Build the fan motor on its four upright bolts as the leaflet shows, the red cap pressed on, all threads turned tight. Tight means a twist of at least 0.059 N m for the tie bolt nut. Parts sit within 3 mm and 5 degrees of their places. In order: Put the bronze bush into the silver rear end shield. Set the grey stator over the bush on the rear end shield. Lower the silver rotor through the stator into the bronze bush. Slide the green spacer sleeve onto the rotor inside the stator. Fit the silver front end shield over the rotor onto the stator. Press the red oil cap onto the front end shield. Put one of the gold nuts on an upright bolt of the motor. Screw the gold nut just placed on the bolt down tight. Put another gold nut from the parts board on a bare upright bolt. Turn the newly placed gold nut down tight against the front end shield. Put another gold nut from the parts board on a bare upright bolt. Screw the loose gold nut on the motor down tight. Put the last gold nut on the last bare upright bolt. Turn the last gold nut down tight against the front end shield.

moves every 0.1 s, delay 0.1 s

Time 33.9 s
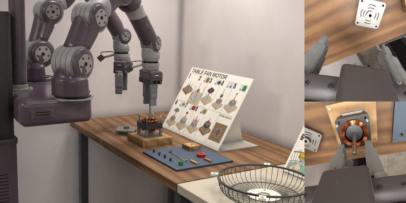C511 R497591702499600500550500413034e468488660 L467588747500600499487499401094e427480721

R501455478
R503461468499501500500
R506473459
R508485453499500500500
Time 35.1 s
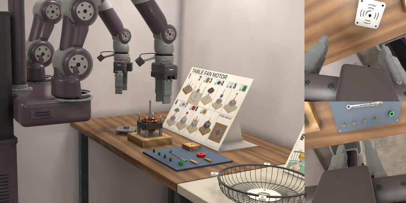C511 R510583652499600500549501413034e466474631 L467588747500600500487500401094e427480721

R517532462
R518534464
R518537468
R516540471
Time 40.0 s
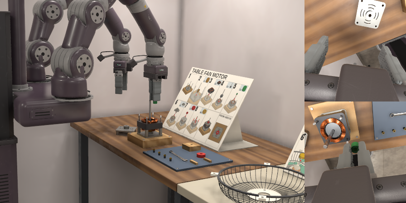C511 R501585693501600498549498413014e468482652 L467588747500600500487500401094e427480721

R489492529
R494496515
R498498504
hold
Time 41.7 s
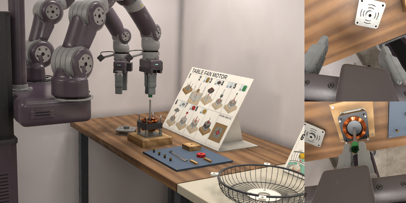C511 R497583703500600499549499413014e466484657 L467588747500600500487500401094e427480721

R500504500
R499504499
R499504499
R499504499
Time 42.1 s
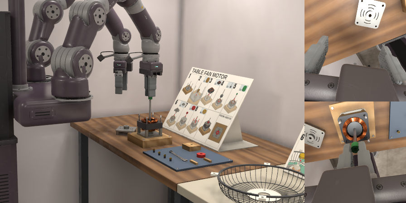C511 R497585703500600499549499413014e466485658 L467588747500600500487500401094e427480721

R500503499
R500504499
R499503499
hold
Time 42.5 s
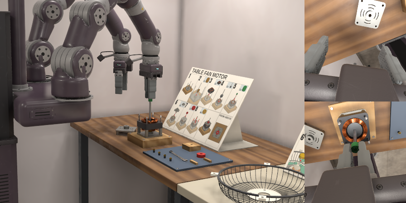C511 R497587703500600499549499413014e467486659 L467588747500600500487500401094e427480721

hold
hold
R500509499
R500520499
R499526499
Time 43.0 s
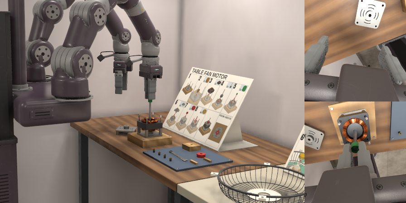C511 R497589703500600499549499413014e467487660 L467588747500600500487500401094e427480721

R499526499
R499527498
R499525498
R499518499
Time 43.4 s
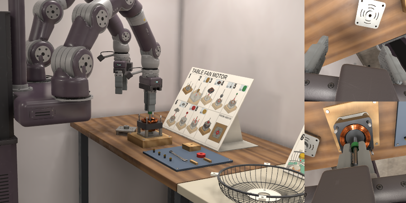C511 R497601703500600498549499413014e470493664 L467588747500600500487500401094e427480721

R499511499
R499505499
hold
hold
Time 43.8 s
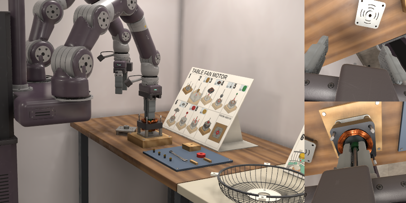C511 R497607703500600499549499413014e471496666 L467588747500600500487500401094e427480721

R500499499500500500510
R500499499500500500506
hold
R499499499
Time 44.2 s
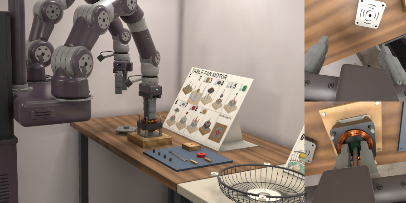C511 R497607703500600499549499413021e471496666 L467588747500600500487500401094e427480721

hold
hold
hold
R500486499
R500471499
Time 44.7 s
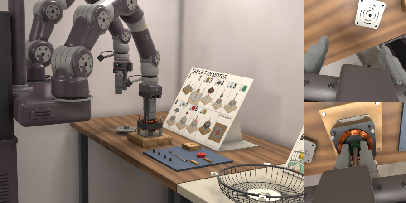C511 R497607703500600499549499413020e471496666 L467588747500600500487500401094e427480721

R499459499
R499456499
R501463498500498500500
R504475495500495500530
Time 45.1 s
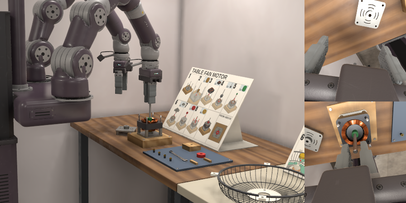C511 R497589703501600499550499413020e467488660 L467588747500600500487500401094e427480721

R511486487500492501500
R519495477499489501500
R526504469499487500500
R530512464500487499500
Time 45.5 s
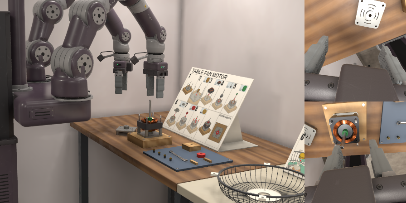C511 R503585697500600499561499421050e468484655 L467588747500600499487499401094e427480721

R532517462500487499500
R532520463499487500500
R531523464499488500500
R530525465500488499500 L500501499
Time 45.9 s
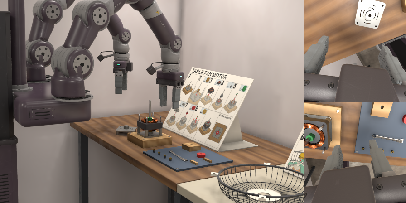C511 R517592681499600499575500434050e477486650 L467588747500600500487500401094e427480721

R529527466500488499500 L502510495
R529528466499488499500 L504522491
R529529467499488499500 L507533487
R528531468500487499500 L508540484
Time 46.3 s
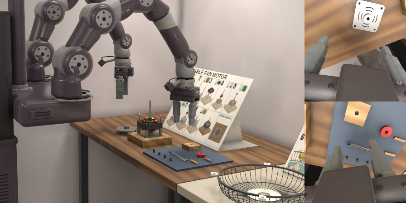C511 R530604666499600499586500449050e488494645 L468595744500600500487500401094e430482722

R526532469500487499500 L508542484
R524531471499487499500 L507541485
R518525479499488499500 L506533489
R510518487500491499500 L503524493
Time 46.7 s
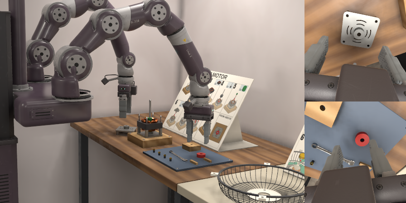C511 R541618654499600499594500467050e499504639 L472613738499600500487499401094e441493723

R503509495500495499500 L500512496
R500502498 L499503499
hold
hold
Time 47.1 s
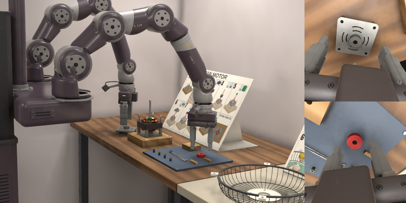C511 R543622651500600499596500473050e502509638 L473618736500600500487500401094e444498723

hold
hold
R499499501
hold
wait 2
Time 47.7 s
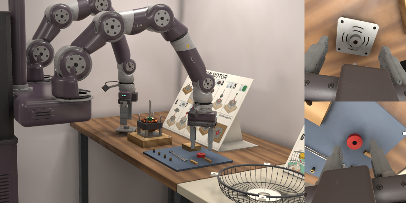C511 R543622652500600499596500473050e502509638 L473618736500600500487500401094e444498723

L500508499500501500500
L500518499
L500522500
L499520500501500500500
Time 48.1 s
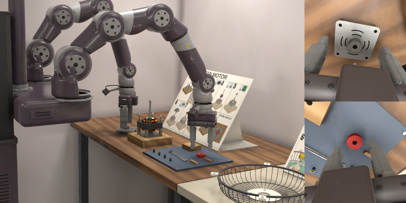C511 R543621652500600499596500473050e502509638 L473622736500600500486500401094e446501724

L499511500
L499503499
hold
L499499500500500500460
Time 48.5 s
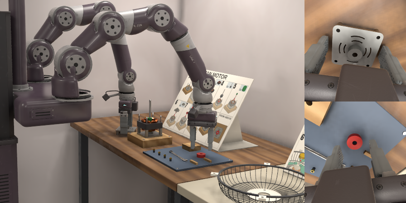C511 R543622652500600499596500473050e502509638 L473628736500600500486500401094e449505725

L499499500500500500460
L499499500500500500460
L499499500500500500490
L499499500500500499490
L499499500500500499490
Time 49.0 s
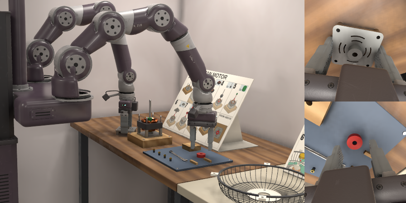C511 R543622652500600499596500473050e502509638 L473627736499600500486500401075e449505725

L499499500500500500500
hold
hold
hold
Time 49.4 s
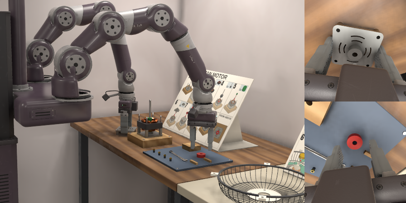C511 R543622652500600499596500473050e502509638 L473627736500600500486500401075e449505725

hold
L499487500
L500473499500499500500
L501467496500496500500
L504465492500492500500
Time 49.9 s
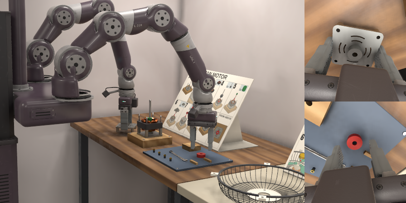C511 R543622652500600499596500473050e502509638 L473622736500600500486500401075e446501724

L509460488500488500500
L512456483499487500500
L514455479499487500500
L516456477499487500500
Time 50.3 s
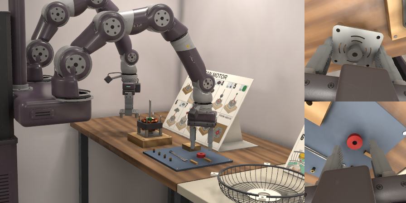C511 R543622652500600499596500473050e502509638 L477605731500600501502501400075e440490717

L518458475499487501500
L520462472499487501500
L523466469500487500500
L525472466500486500500
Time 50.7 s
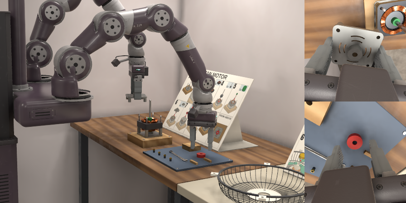C511 R543622652500600499596500473050e502509638 L485588721500600500521500402075e436482709

L525483466499486500500
L522495469499486499500
L516503477499488499500
L508508487499491499500
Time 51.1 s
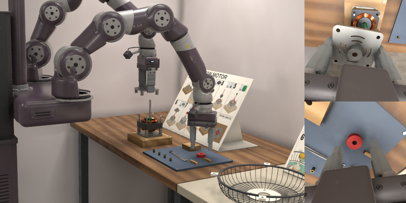C511 R543622652500600499596500473050e502509638 L494580708499600501539501408075e439482702

L503513495500495499500
L500517499500498500500
L499512500
L499503500
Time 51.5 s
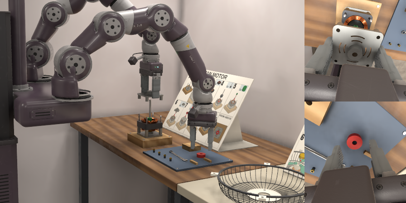C511 R543622652500600499596500473050e502509638 L497586703500600500549501413075e443486701

hold
R498499500
hold
L499501500
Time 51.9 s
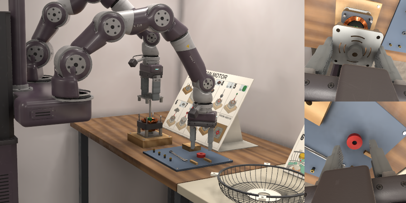C511 R543622652500600499596500473050e502509638 L498587703500600500549500413075e443486701

L499504500
L498505500
L498504500
L498504500
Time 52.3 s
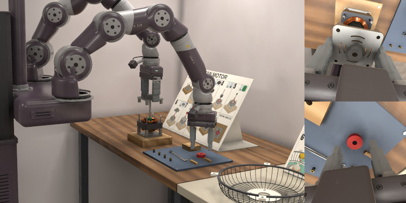C511 R543622652500600499596500473050e502509638 L498588703500600500549500413075e444487701

L499504501
L499505501
L499505500
L499504500
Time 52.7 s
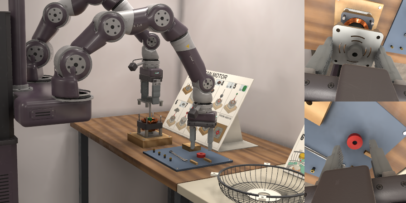C511 R543622652500600499596500473050e502509638 L497591703500600500549500413075e445488701

L499504500
L498504500
L499504500
L499505500
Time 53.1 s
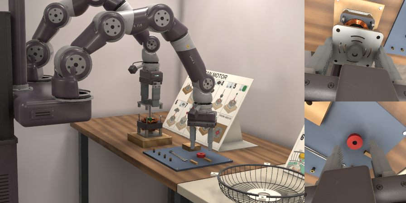C511 R543622652500600499596500473050e502509638 L497593703500600500549500413075e446489701

L499505500
L498504500
L498504500
L499504500
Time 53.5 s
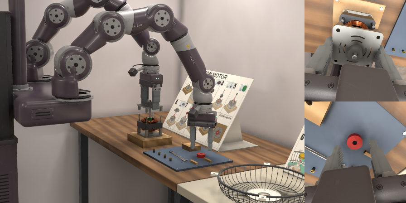C511 R543622652500600499596500473050e502509638 L497596703500600500549500413075e447490701

L499505500
L498505500
L498504500
L499504500
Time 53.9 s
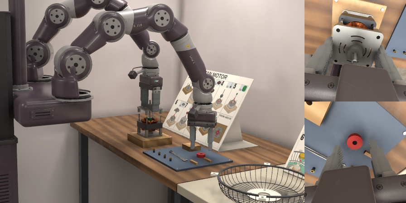C511 R543622652500600499596500473050e502509638 L497598703500600500549500413075e448492701

L499504500
L499504500
L499504501
L499505501
